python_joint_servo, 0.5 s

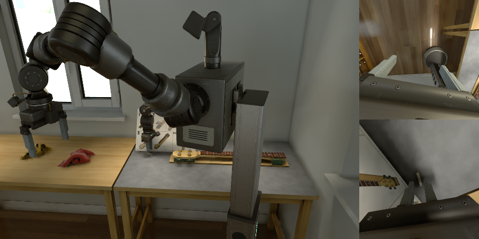R joints 62 26 -91 37 -62 -4 101, 584 -378 846, 0 1 -100, 1 100 1, 24. L joints -17 133 18 111 -69 36 132, 418 476 1333, 0 0 -100, 0 -100 0, 110. Torso joints 925. Base. Camera -229 969 1692, 37 -85 -38, -92 -39 -2
right.servo_j([1.080, 0.460, -1.585, 0.654, -1.083, -0.075, 1.758])
right.gripper.move(0.024)
left.servo_j([-0.303, 2.315, 0.323, 1.942, -1.205, 0.620, 2.299])
left.gripper.move(0.110)
torso.move(0.925)
base.move(0.000, 0.000, 0.000)

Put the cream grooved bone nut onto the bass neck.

right.servo_j([1.068, 0.439, -1.596, 0.617, -1.059, -0.071, 1.737])
left.servo_j([-0.303, 2.316, 0.323, 1.941, -1.205, 0.620, 2.299])
